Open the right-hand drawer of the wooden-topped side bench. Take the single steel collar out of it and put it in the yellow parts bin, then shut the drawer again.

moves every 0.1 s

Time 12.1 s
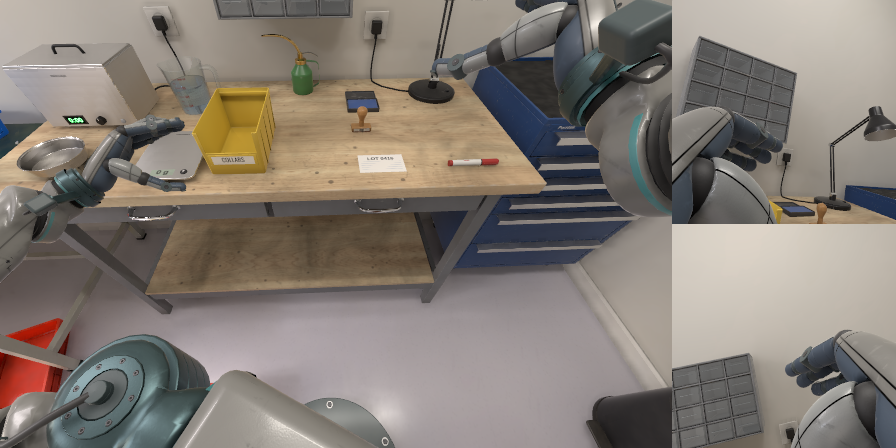C551 R532524337437529573546439564093t515490622i521603619m504605623r487605619l472601598e607540222 L428576353590532529503563422093t515510622i521397619m504395623r487394619l472398598e384578235

Rt500501500i500499500m500499500r500499500l500499500
R500506502500500499500t500512500i500489503m500488500r500488500l500492504
R499516505500501497500
R499529508500502494500t500511500i500492502m500489500r500489500
R498538511500502492500t500511500i500492502m500489500r500490499l501495502
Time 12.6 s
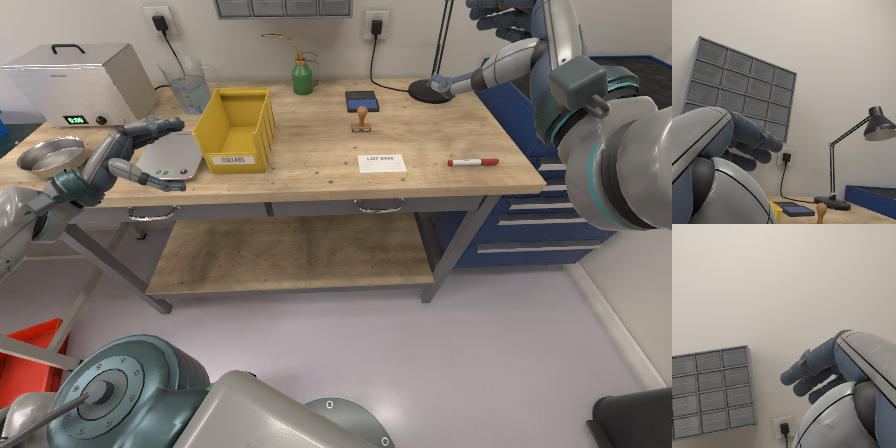C551 R532533340441533574543436563075t515502622i521593622m504593623r488593620l472594602e608541224 L428576353590532529503563422093t515510622i521397619m504395623r487394619l472398598e384578236

R497546513501502491500t500511500i500482501m500488500r500489500l501494502
R497548513501502491500t500510500m500488500r500489500
R497550513500502491500t500507500m500489500r500488500l500495502
R497551512500503490500t500505500i500497500m500495500r500495500l500496502e501513522
R497550511501503490500t500505500i500499500m500495500r500495500l500495502
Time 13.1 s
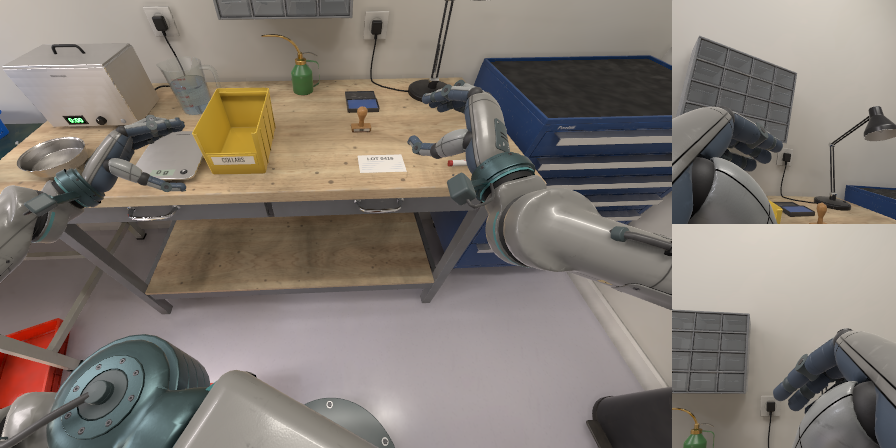C551 R531560346451541577534428561046t515515622i521576623m504577623r488578620l472586605e609547235 L428576353590532529503563422093t515510622i521397619m504395623r487394619l472398598e384578235

R498550511501502490500t500505500m500498500l500491502
R497550511500502490500t501506498i500493499m500495499l500492502
R497551510500503490500t500501500i500499500m500499500l500496501
R496550509500503490500t500498500l500498500e493515525
R496552509501504489500t501512497i500495499m500497499l500499500e492518527
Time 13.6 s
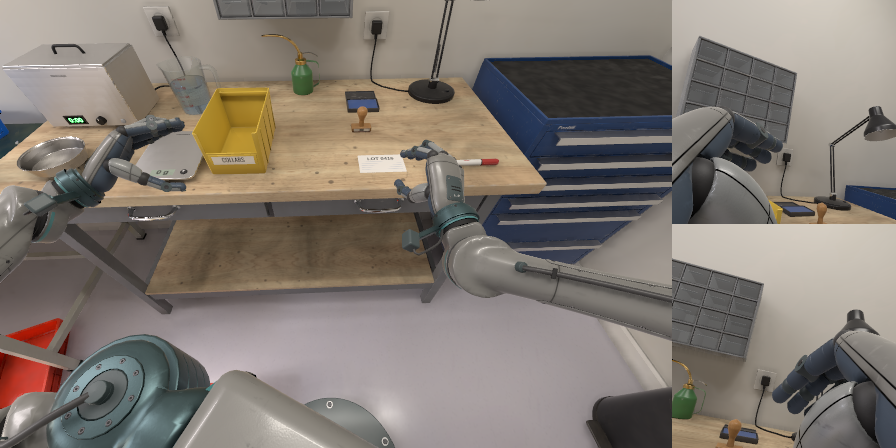C551 R530588352463549579522422559040t515519622i521574623m504574623r488575620l472578607e607554248 L428576353590532529503563422093t515510622i521397619m504395623r487394619l472398598e384578235

R497551509501504489500t500501500i500502500m500501500
R496552507501504489500
R496550507501504489500
R496552506501504489500e484523527
R497552506502505489500e483527526
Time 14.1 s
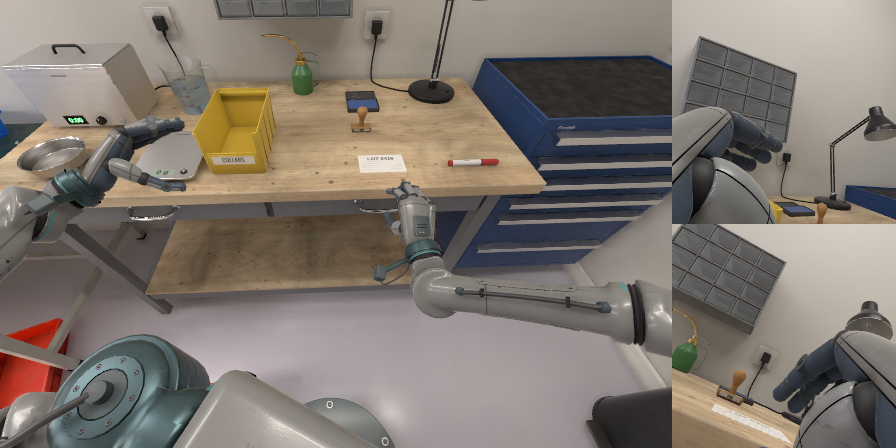C551 R528616356480553583510417555039t515521622i521575623m504575623r488575620l472577607e599565263 L428576353590532529503563422093t515510622i521397619m504395623r487394619l472398598e384578235

R497551506502505489500e480528525
R496548505501504489500e482528520
R496544503501503490500e483527516
R497536502501503493500
R498525502500502495500
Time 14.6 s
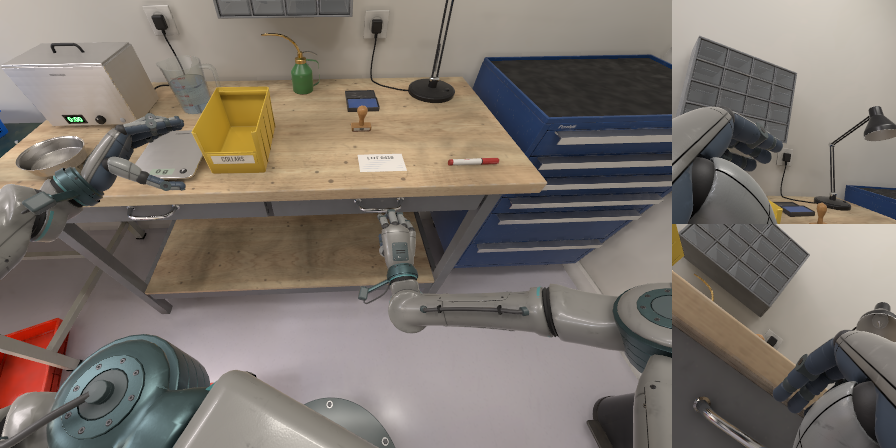C551 R527639359495553585499415553039t515521622i521575623m504575623r488575620l472577607e590579273 L428575353590532529503563422093t515510622i521397619m504395623r487394619l472398598e384578235

R499515501500501497500
R500505500500501499500
R500501500
hold
Rt500501500m500499500r500498500l500497501
R500502506501500500500t500505499i500498500r500497500
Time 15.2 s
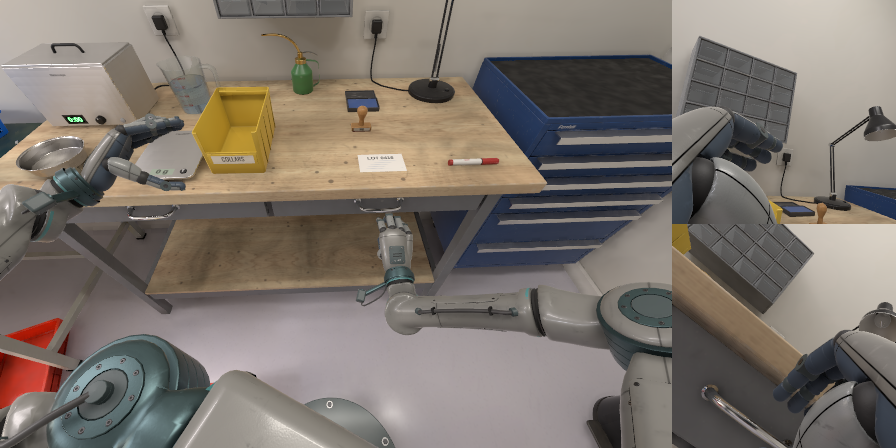C551 R527642359497553585498415553039t515521622i521575623m504575623r488575620l472577607e588581275 L428575353590532529503563422093t515510622i521397619m504395623r487394619l472398598e384578235

R499505516503500500500t501518496i499491499m500495499
R497508525505500500500t500507499i500497500m500498500
R496510532506500500500t502517495i500490499m500494499
R497509531505500500500t499491502i500503500m500501500
R498507525504500500500
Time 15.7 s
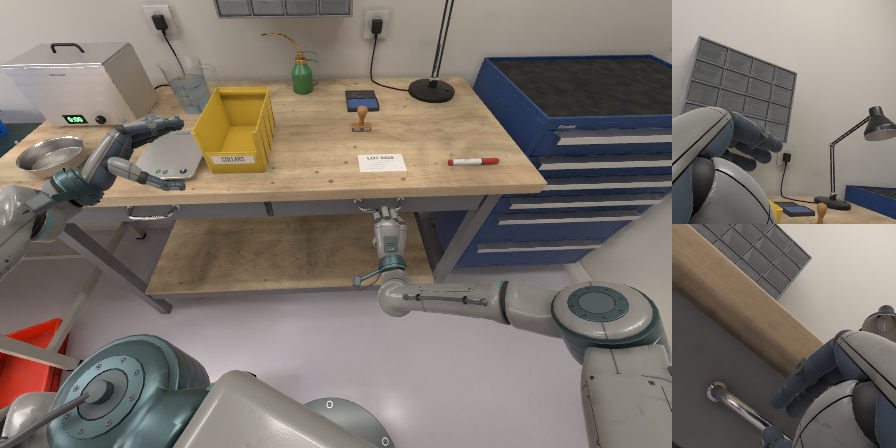C551 R526645372497546589498411545017t516536619i521567622m504570622r488572620l472574608e579589279 L428575353590532529503563422093t515510622i521397619m504395623r487394619l472398598e384578235

R499506520i500505501
R499505518
R499504517
R499504516
R499503511
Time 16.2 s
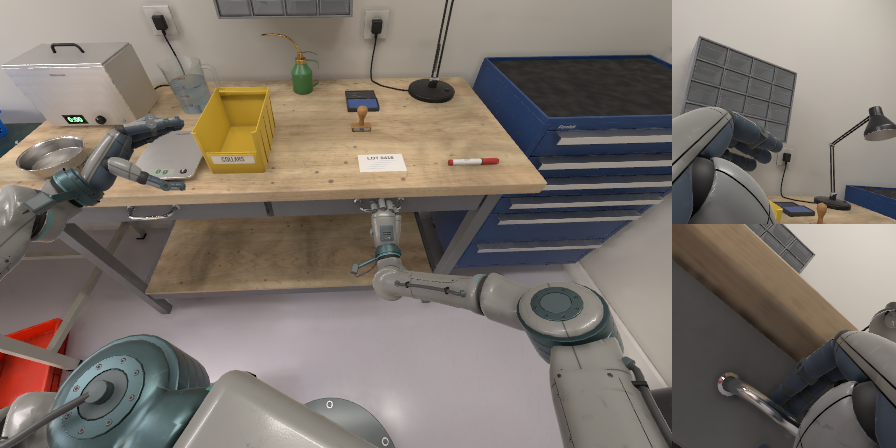C551 R525648383497544590499410544033t515524622i521572623m504572622r488572620l472574608e572594281 L428575353590532529503563422093t515510622i521397619m504395623r487394619l472398598e384578235

R500501505
hold
hold
Rt500505501i500493500m500496501r500494500l500496500
hold
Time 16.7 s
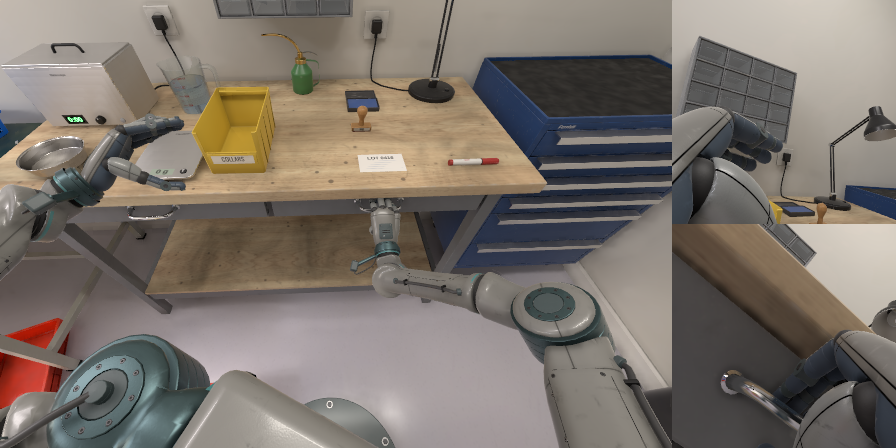C551 R525649384497544590498410544029t515525622i521569623m504571623r488570620l472572608e571594282 L428575353590532529503563422093t515510622i521397619m504395623r487394619l472398598e384578235

Rt500505500i500492499m500496500r500494500l500496500
Rt500506500i500492499m500494500r500494500l500495500
Rt500506500m500494500r500494500l500494500
Rt500505500i500497500m500495500r500494500
Rt500505500i500497500m500494500r500494500l500495500
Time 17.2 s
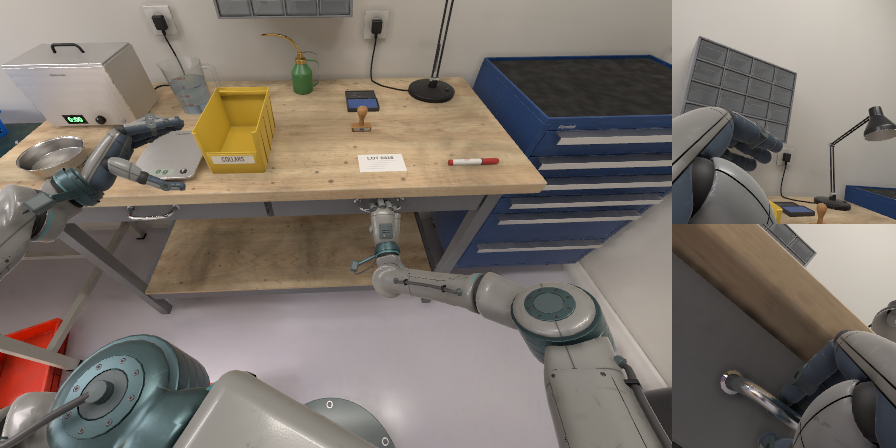C551 R525648384497544590499410544013t515533622i521560622m504563623r488560620l472565608e571594282 L428575353590532529503563422093t515510622i521397619m504395623r487394619l472398598e384578235

Rt500505500i500501501m500494500r500494500l500495500
Rt500505500m500495500r500494500l500495500
Rt500505500m500494500r500494500l500495500
Rt500505500m500494500l500498500
Rt500505500m500494500r500499500l501500500
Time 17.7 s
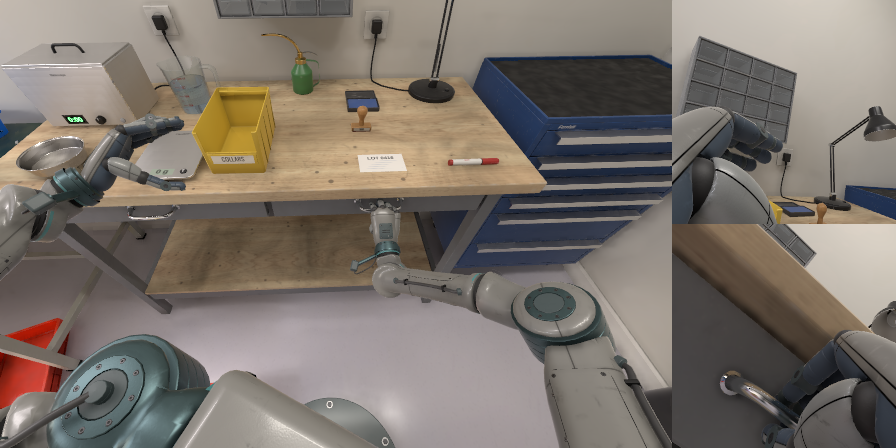C551 R525648384497544590498410544002t515541622i521561622m504554623r487553620l472560608e572594282 L428575353590532529503563422093t515510622i521397619m504395623r487394619l472398598e384578236

R500501498t501506498i500496499m500498499r500497499l501498500
R501501490t502519491i499488497m500495497r501496498l501497500
R501501481t505530481i499480493m501491495r501493497l501496499e512497495
R501501469t506536475i499476491m501486493r502489495l501495499e519496492
R502500457i499476490m501487493r501491496l501496499
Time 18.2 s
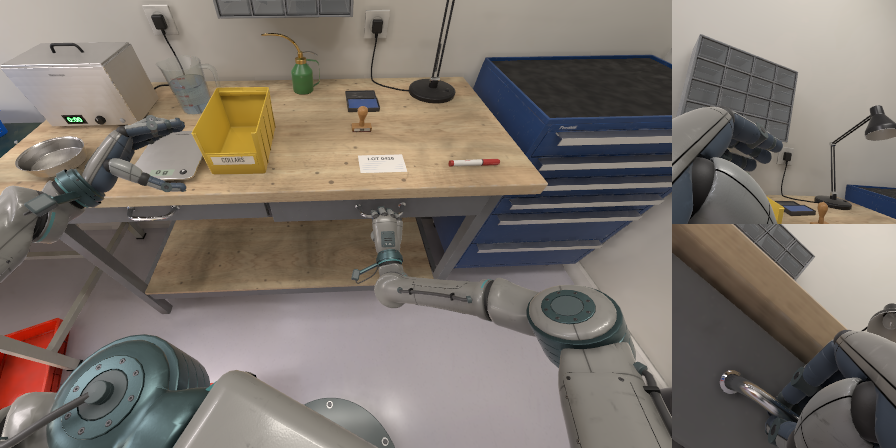C551 R526649375497544590498410544000t516546621i520558622m506552623r487554620l473560608e576593279 L428576353590532529503563422093t515510622i521397619m504395623r487394619l472398598e384578235

R502500450l500498500
R502501450t506535475i500478491m498490494r501494497
R502501450i499479491
R502501448l501496499
R503500448e519503487
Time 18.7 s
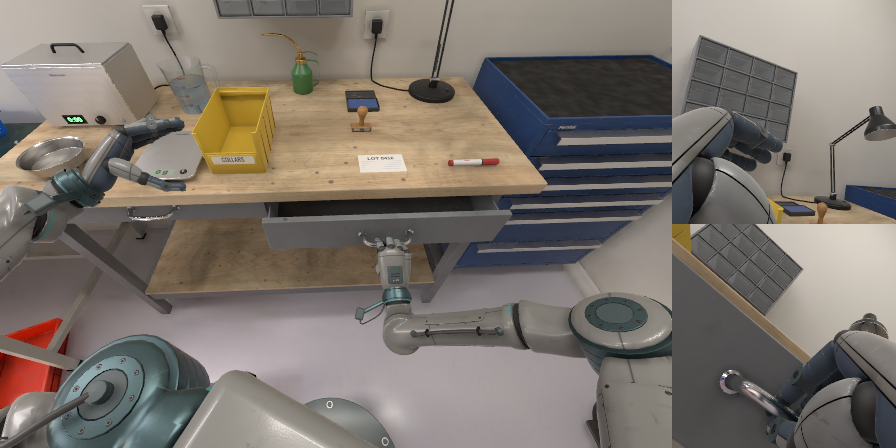C551 R527649350497544590498410544000t516546620i523557622m502551622r488554620l473560608e586589275 L428576353590532529503563422093t515510622i521397619m504395623r487394619l472398598e384578235

R502500447
R501501448m503491495r501495498l500498500
R501501449
R501500450
R501500450l499496499
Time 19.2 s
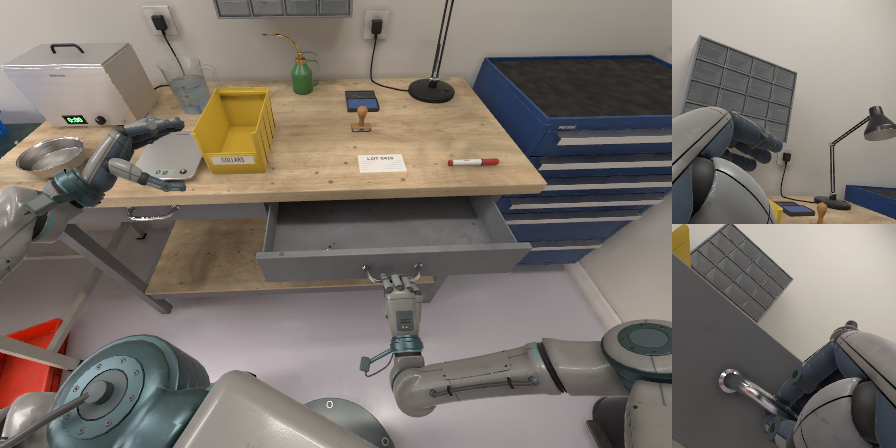C551 R528649325497544590498410544000t517546620i524557622m506552622r488555620l473560608e594592268 L428576353590532529503563422093t515510622i521397619m504395623r487394619l472398598e384578235

R500500457
R500500463
R500500473l500498500
R499500481
R499500489
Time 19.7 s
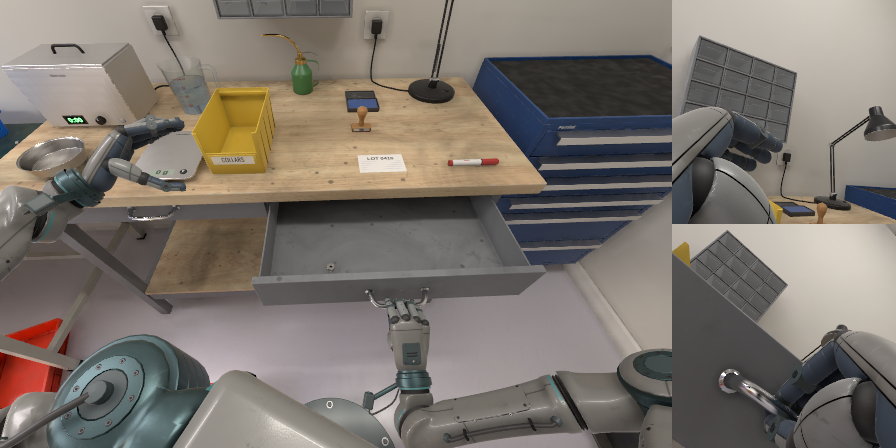C551 R528649311497544590499410544000t517546620i524557622m506552622r488554620l473561608e599598261 L428576353590532529503563422093t515510622i521397619m504395623r487394619l472398598e384578235

R499500493l500495499
hold
hold
Ri496478491m498491496l500497499
Li499500500m500507501r500502501
R499500496500500500500l501498500 Li497500500m500531498r500521503l500508504
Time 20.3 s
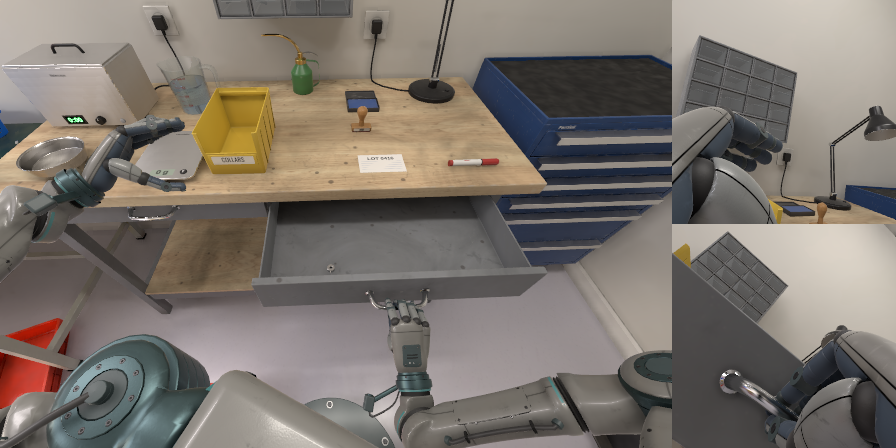C551 R528649311497544590498410544000t516546620i522558622m503552622r488554620l473560607e600598260 L428576353590532529503563422093t515510622i521397619m504399623r487396620l472399598e384578235

Rr500495498l501499500 Li495500500m501551485r500546496l502530507
Lm502555472r503565471l507557493
Rt506534475m503491495l501496499 Li497500500m502537471r504551461l509558472
Rl500495499 Lr503529463
Lm501506491r502509480l504515477
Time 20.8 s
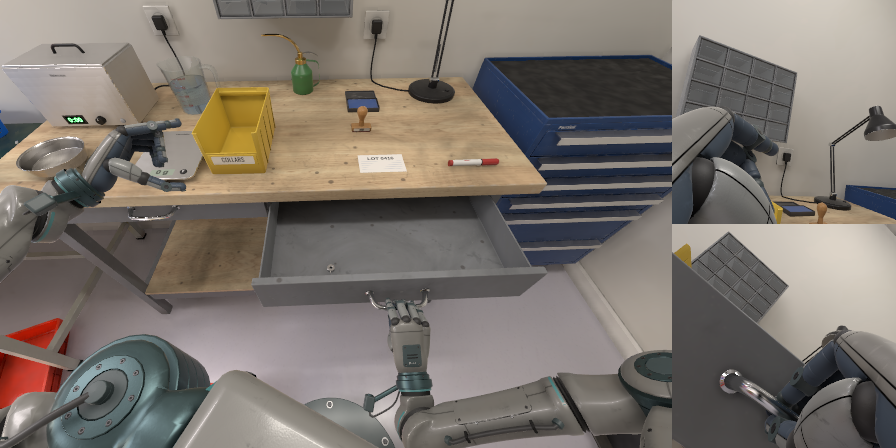C551 R528649311497544590498410544000t517546620i522558622m506552622r488554620l473560608e600598260 L428576353590532529503563422066t515510622i516397619m506460593r491467584l480465578e384578235

Rl500498500 Lm500504493l502503494
L501500499500500501500t500493500i500506502m500503494r500501497l502502494
L506502499499502503500t500488500i500511503r500500498
Rl501495499 L511505500498504506500t500488500i500511503
L517509500496506510500t500491498i499510499l501500499
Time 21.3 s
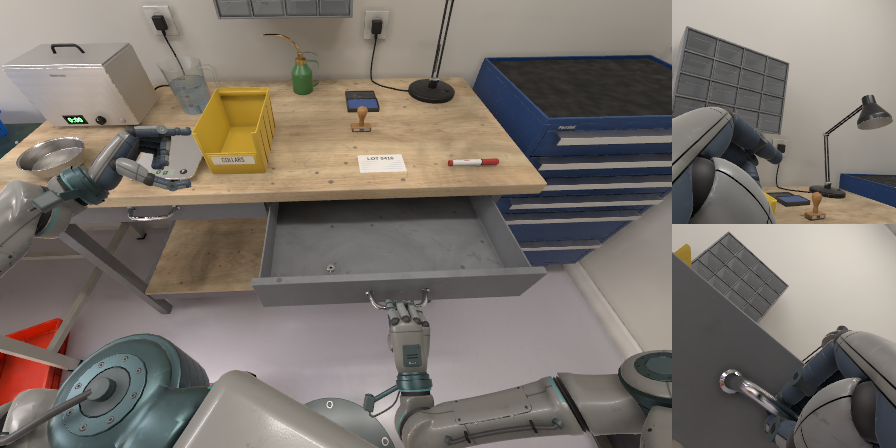C551 R528649311497544590498410544000t517546620i522558622m506552622r488554620l473560608e600598260 L431578353589538525496561421048t515499622i516407622m506464587r491469578l481468571e384576236

L522512501495507513500t500490491i500511489
Rl500497500 L524513501495508514500t500489487i501513484
L525513501495508515500t501489487i502510486
L526513501495508516500t501490492i501507494
Rl501495499 L526513501495508515500t500492497i500506499m500501498r500501498l501500499
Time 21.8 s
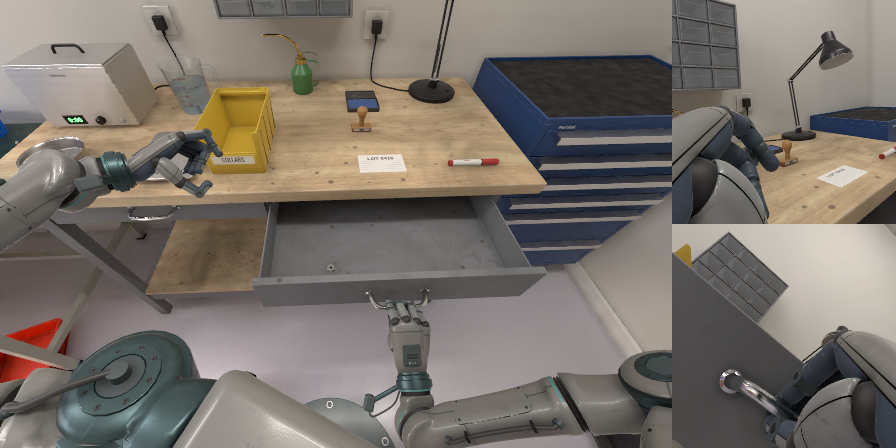C551 R528649311497544590498410544000t517546620i522558622m506552622r488554620l473560608e600598260 L445586353577563507468548418024t516482607i517423607m506464587r491469578l482468571e383565245

L526513501495508515500t501495497i500502499m500499500r499500500l501500500
L526513501495508515500m500500501r499500500
Rl501497499 L526513501495508515500t500495498i501508496m500500499r500500499l501500500e505476527
L526514501495508515500t501488497i503516493m500502496r501501496l501500497
L525515500495508515500t500501500i500499500m500500501r501500500l500499501
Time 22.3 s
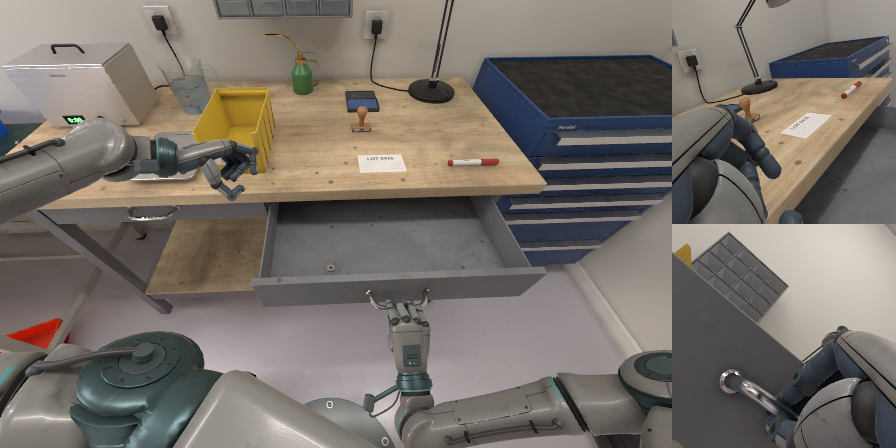C551 R528649311497544590498410544000t517546620i522558622m506552622r488554620l474560607e600598260 L459595353556582489444527422007t517472604i518435602m506465584r492469576l482468569e385553260

Rl500499500 L524515499495508515500t500504500i499494502m500499502r500500501
L524515499495508515500l500499502
L525517498495508515500
L526520496498506512500
Rl500497500 L527524493501503510500e499512522
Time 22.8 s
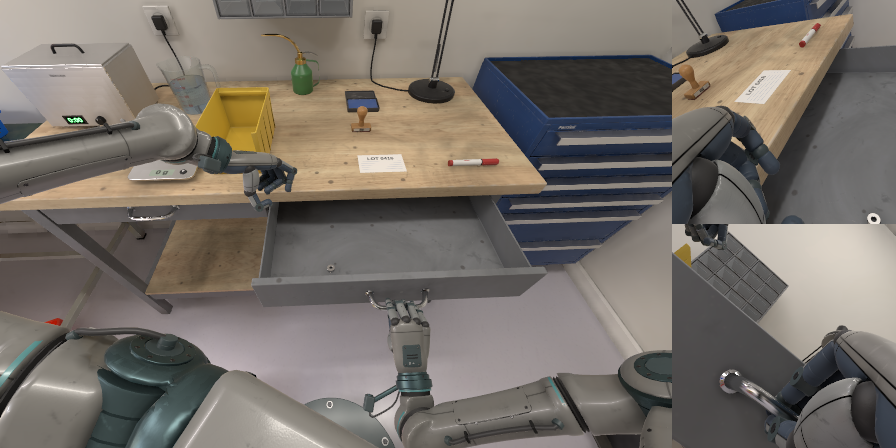C551 R528649311497544590498410544000t517546620i522558622m506552622r488554620l473561608e600598260 L471606351530593477430505429019t517479605i517426605m506464587r491469578l481467570e390546276

L529529490504501509500e491532521
L531533488507501509500e493536523
Rl501495499 L533537487508500509500e497537526
L533540487508500509500e502544531
L528542490507500508500e504551530
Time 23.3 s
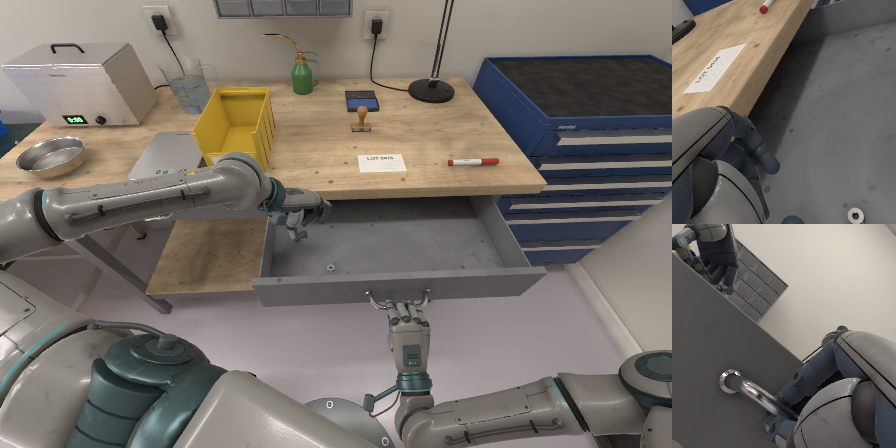C551 R528649311497544590498410544000t517546620i522558622m506552622r488554620l473560608e600598260 L488626345514598487429501430019t517479605i517426605m506464587r491469578l481467570e388565290

Ri498477490l501497499 L524544494508500508500
L518543494508500508500
L512542492507500508500e510531516
Rr501496499l500499500 L505535491506500507500e507517510
L501523493504500504500e504507505
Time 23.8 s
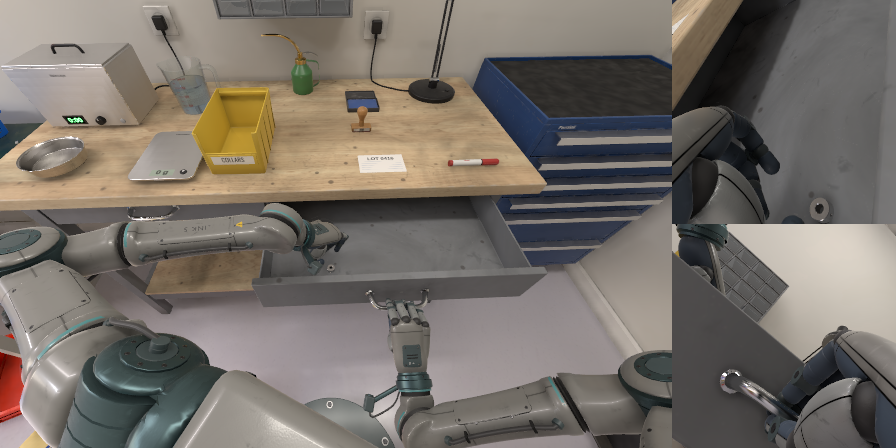C551 R528649311497544590498410544000t517547620i521557622m506552622r488555620l473561608e600598260 L495648342501600499428500430019t517479605i517426605m506464587r491469578l481467570e393586301

R499500496 L499513496502500502500
L499505498
Rr500494498l501497499
hold
hold
Rl500499500
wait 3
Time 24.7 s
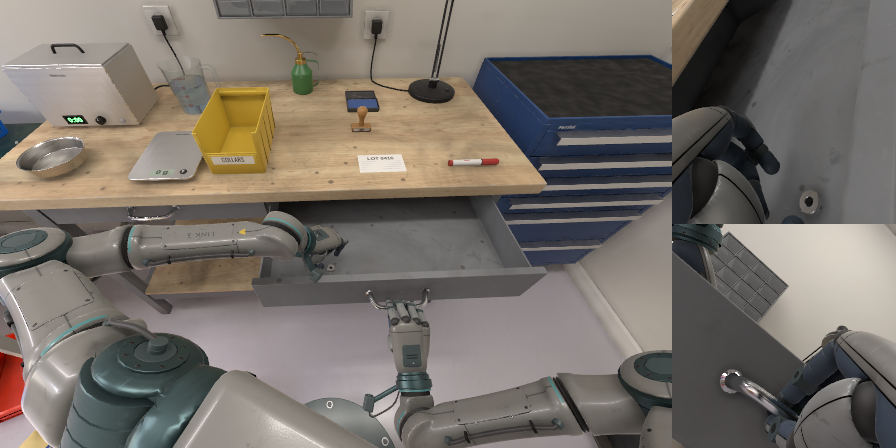C551 R528649311497544590498410544000t517547620i521557622m506552622r487555620l473561608e600598260 L495650341500600500429500430019t517479605i517426605m506464587r491469578l481467570e393587301

L500508499
L501518500
L502520500
L501518500
L500516499
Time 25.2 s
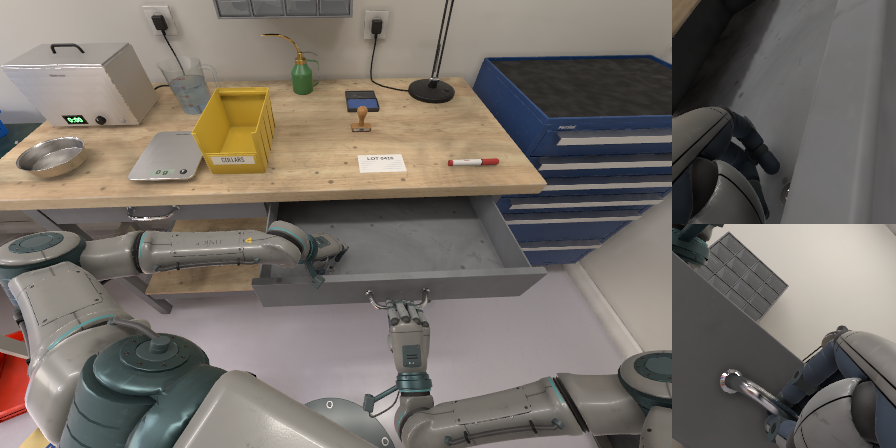C551 R528649311497544590498410544000t517547620i521557622m506552622r487555620l473561608e600598260 L495658342500600499429500430019t517479605i517426605m506464587r491469578l481467570e394590302

L500514499
L500508499
L499504499500500501500
Li499498501
hold
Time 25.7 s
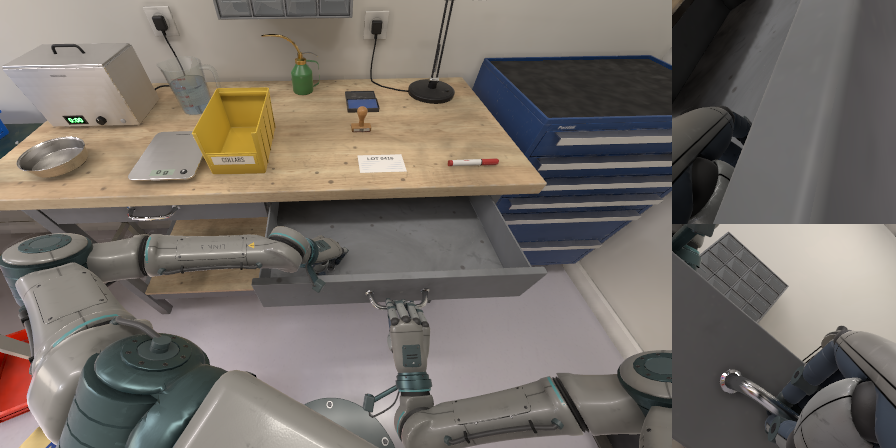C551 R528649311497544590498410544000t517547620i521557622m506552622r487555620l473561608e600598261 L495661342500600500429500430018t517478605i517427604m506464587r491469578l481467570e395591303

Lt501495500i500503502
Lt501495499i500503501
hold
Lt500497500i500504501
Lt500498500
Lt500498500
Lt500498500i500504501
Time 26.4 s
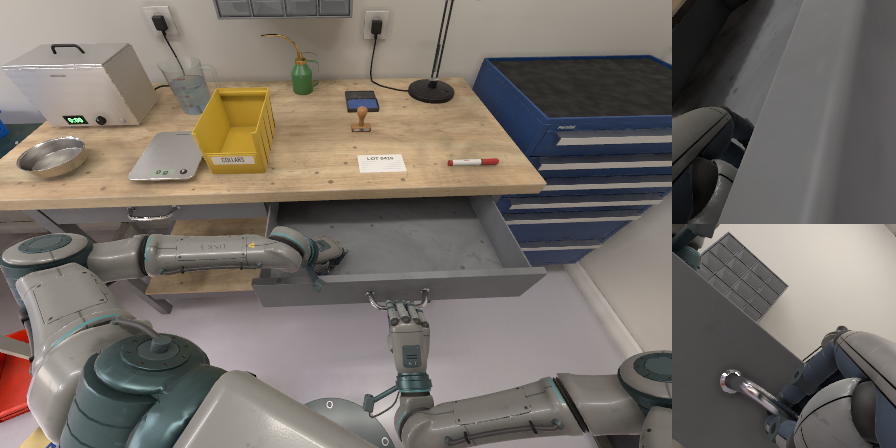C551 R528649311497544590498410544000t517547620i521557622m506552622r487554620l473561608e600598260 L495661342501600501429501430009t517472604i517431604m506464587r491469578l481467570e395591303

Lt500498500
L498504498t500498500i500504501
Lt500498500i500504501
Lt500498500i500504500
Lt500498500i500504500
Lt500503500i500504500
hold
Lt501499499i500501500m500500499r500500499l501500500
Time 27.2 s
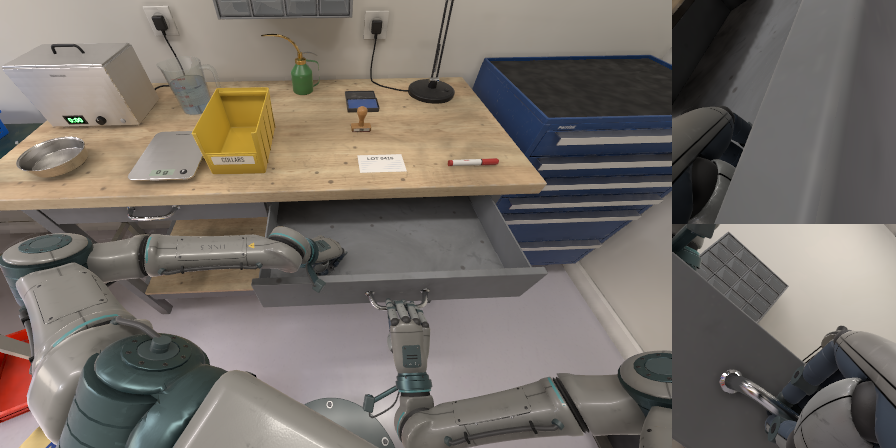C551 R528649311497544590498410544000t517547620i521557622m506552622r487554620l473561608e600598260 L495661342500600500429501430005t517471604i518437604m506464587r491469578l481467570e395591303

Lt501492497i501505498m500501496r500501496l501501497
Lt502487495i502509496m500502496l502501496
Li502510495m500502496r500501496
Lt501489496i502510496m500502496r500501496l502500496
Lm500502496r500501496l501501496
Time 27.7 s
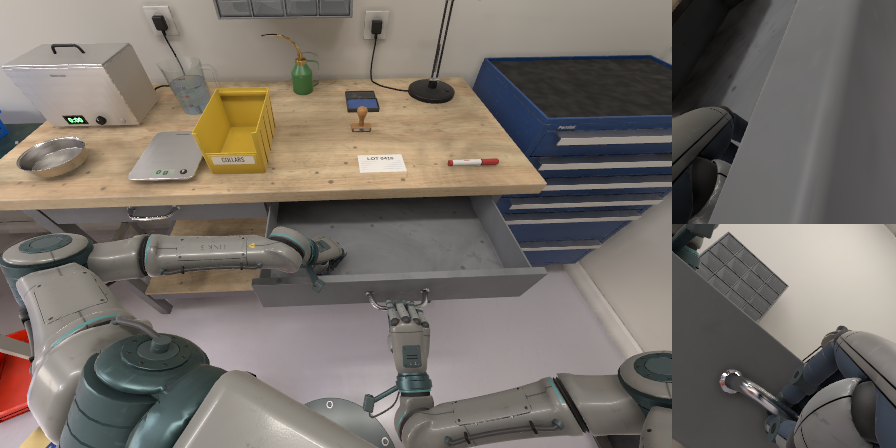C551 R528649311497544590498410544000t517546620i521557622m506552622r487554620l473561608e600598260 L495662342500600500429500430001t518468603i519438603m506466582r492470574l483469566e395592303

Ri499478491r501493497l500498500 Lt501489495m500501496r500501496
Lm500501496r500501496l501501496
Lm500501496r500501496l501500496
Rr501494498l501497499 L500501500m500501496r500501496
L500492501m501501496r500501496l500500497
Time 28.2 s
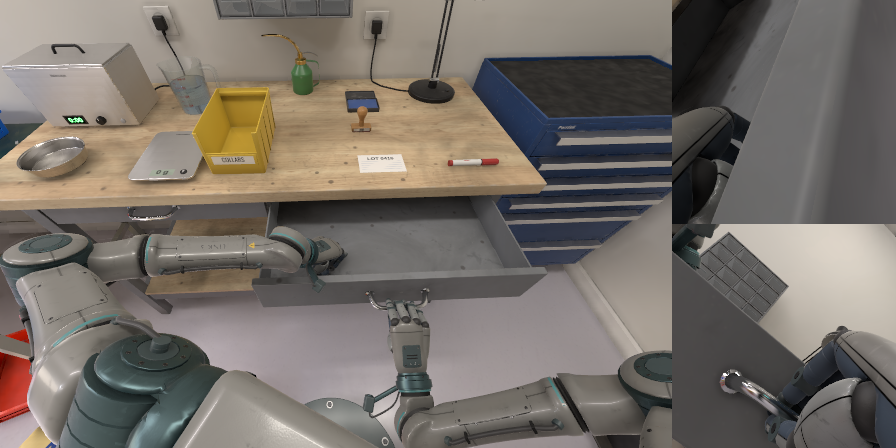C551 R528649311497544590498410544000t516546620i521558622m506552622r487554620l473561608e600598260 L495661342500600500429500430000t517467604i520438603m506468576r492472568l483469559e395592303

L500480503i501511495m501501496r500500496
Rt505534475l500499500 L497466507
L494457510500499500500m500500497r500500497
L487454512498495501500
L480455512496490503500
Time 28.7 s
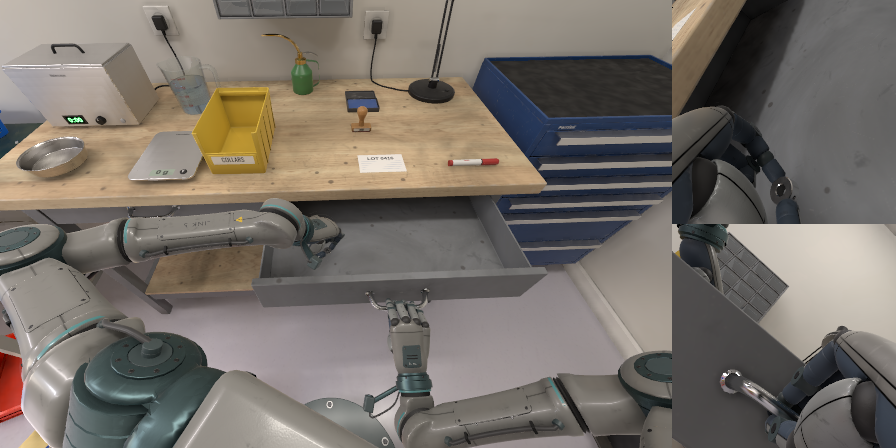C551 R528649311497544590498410544000t516547620i521558622m506552622r487554620l473561608e600598260 L492643346499600499431499428000t518467604i519438604m507468571r492472565l483470557e393584301

L473456510496489504500
L469458507496489504500
L467460502495489503500
L466461499495489503500
L465461495495488504500e490488479
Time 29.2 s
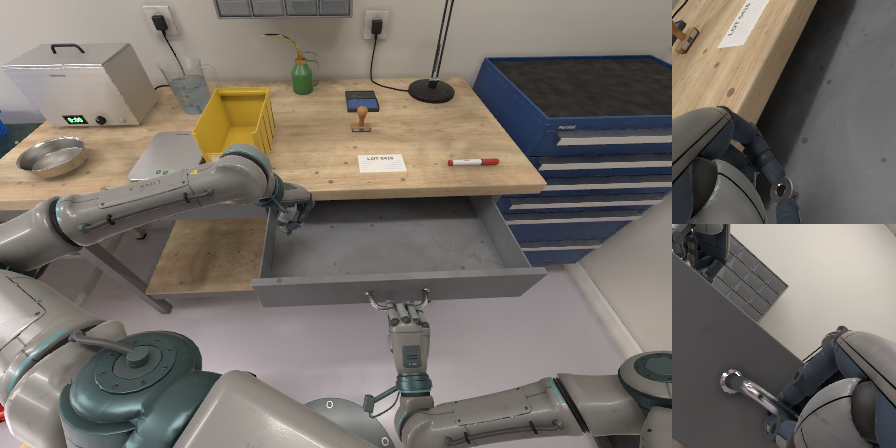C551 R528649311497544590498410544000t516547620i521558622m506552622r487554620l473561608e600598260 L476621349494599490448489416000t518467604i519438604m507468570r492472565l483470557e387574292

L464462492495488504500e492494480
L464462495495487504500e494498485
L464462501494486505500e498502496
L466465512493485505500e503507511
Rr501493497l501497500 L469467523494485505500e509508523
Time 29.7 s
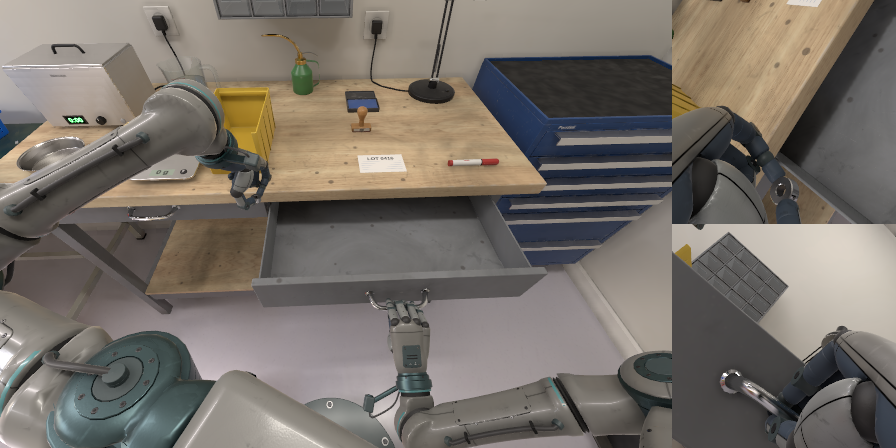C551 R528649311497544590498410544000t516547620i521558622m506552622r487554620l473561608e600598260 L456600349491597478471477407000t518467604i519438604m507468570r492472565l483470557e385573287

L472469533497487503500
L476474540501490500500
Rl501495499 L480480544503492498500
L484485547504493498500
L489490550505493498500
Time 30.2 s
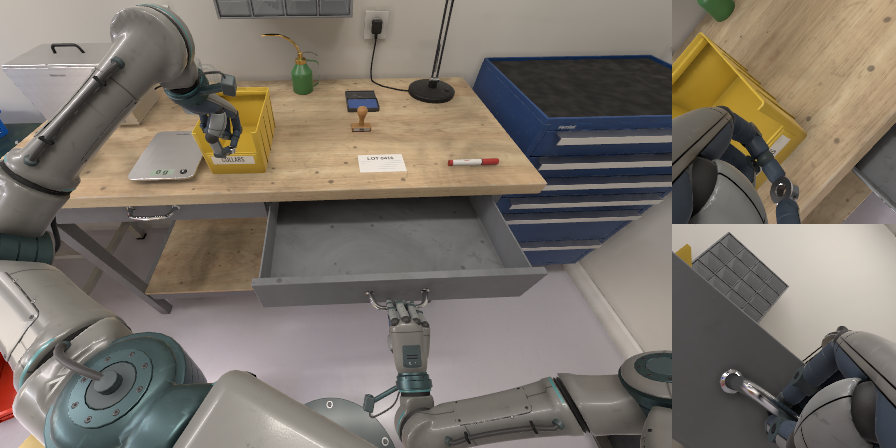C551 R528649311497544590498410544000t516546620i520558622m506552622r487554620l473560608e600598260 L445587370497597477488477403000t518467604i519438604m507468570r492472565l483470557e392576300

L493494551505493498500e519499525
Rr501494498l501497500 L495496552504494499500
L496497552505494499500
L496498553505494498500
Rl500495499 L496498551505495498500
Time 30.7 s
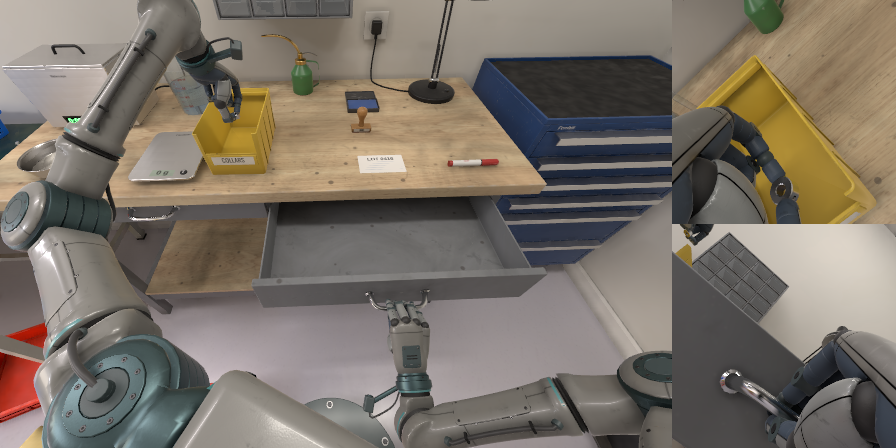C551 R528649311497544590498410544000t516546620i520558622m506552622r488554620l473560608e600598260 L442585399504599484498484401000t518467604i519438604m507468570r492472565l483470557e404576314

L497498548505495499500
L497498543504495499500
Rl501497499 L498499533503496499500
L499499522503497500500e520498510
L499499512
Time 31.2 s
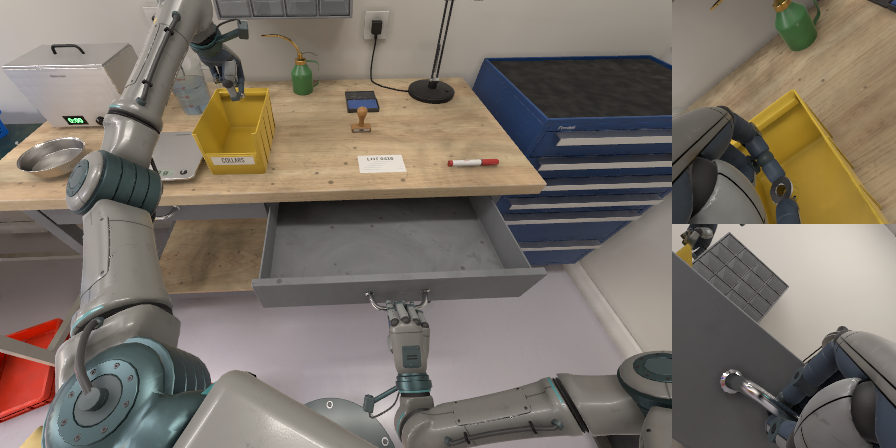C551 R528649311497544590498410544000t516546620i520558622m506552622r488554620l473560608e600598260 L441583419508599489505488401000t518467604i519438604m507468570r492472565l483470557e420572324

Rl501499500
hold
hold
Rl500497499 L500510500
L500521500
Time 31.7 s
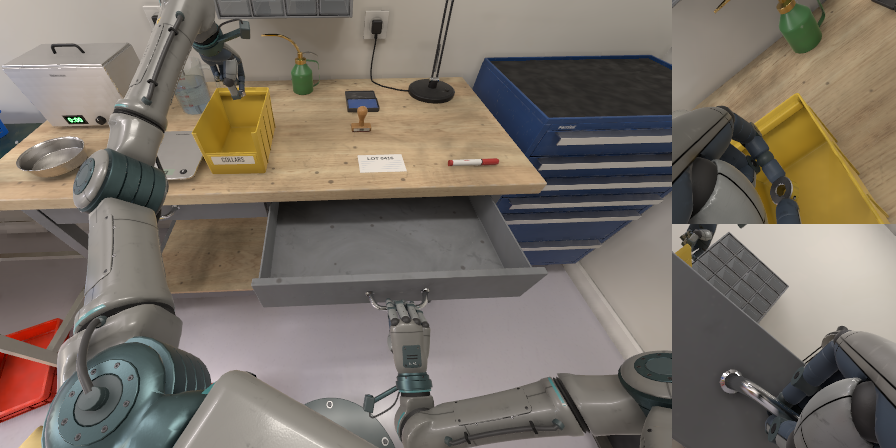C551 R528649311497544590498410544000t516546620i520558622m506552622r488554620l473561608e600598260 L441585421507599490506489401000t518467604i519438604m507468570r492472565l483470557e420572325

L500531499
Rr501493497l500499500 L500538499
Re500502499 L499544499e486518492
L499545499t502489494i501510495m500499499r500499498l501499500e488519491
L500540499
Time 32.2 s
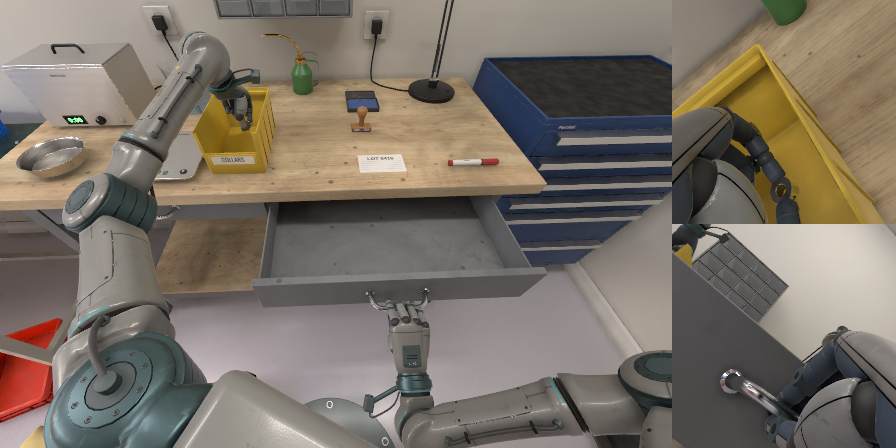C551 R528649311497544590498410544000t516546620i520558622m506552622r488554620l473561608e600598260 L441607420507599490506489401000t518467604i519438604m507468570r492472564l483469557e413581321

L500533499
L500524499
L500517499
L500512499
L500510499
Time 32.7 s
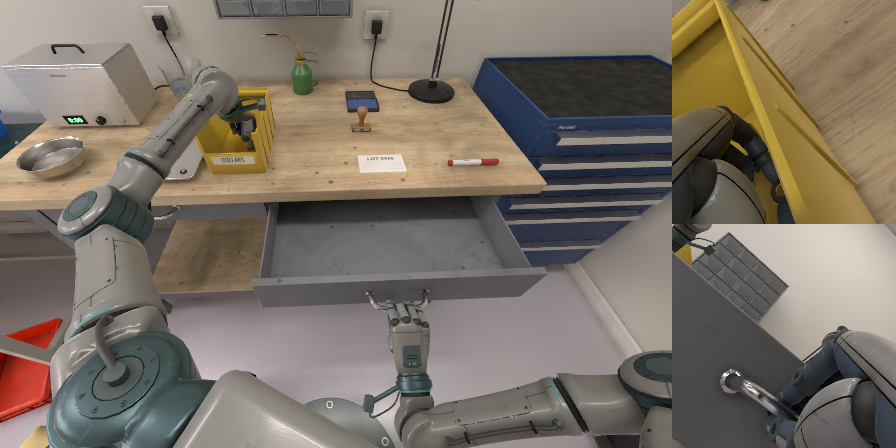C551 R528649311497544590498410544000t516546620i520558622m506552622r488554620l473561608e600598260 L441620420507599490506489401000t518467604i518438604m507467570r492471564l483469556e411584319

L500506499
hold
hold
Lt501491496i502508497
L500499500t500497499i500503499r500500499
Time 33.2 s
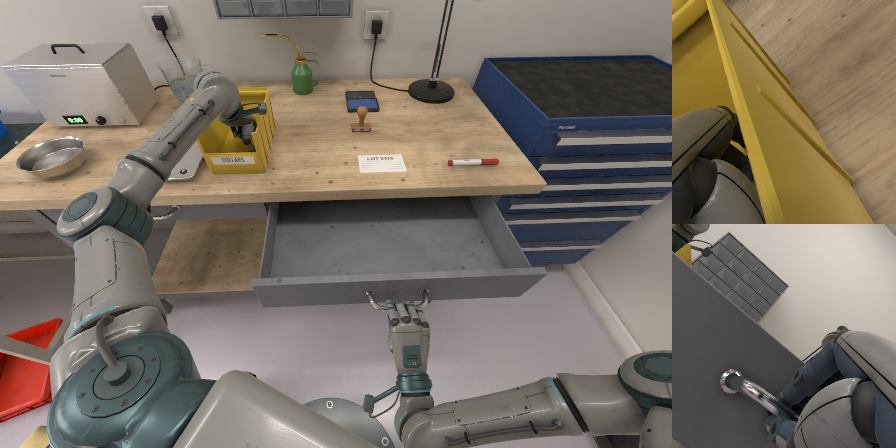C551 R528649311497544590498410544000t516546620i520558622m506552622r488554620l473561608e600598260 L441621420507599490506489401000t518467604i519438604m507467570r492471564l483469556e410585319

Lt500501500i500499500r500500501l500500501
Lt500503500i499497500r499500500l499500500
Lt500505500i500495500r500500499l500500499
Lt497516502i498483500m500499508r500499506l500501505
Lt497517505i497482506m499499511r500499507l501501507
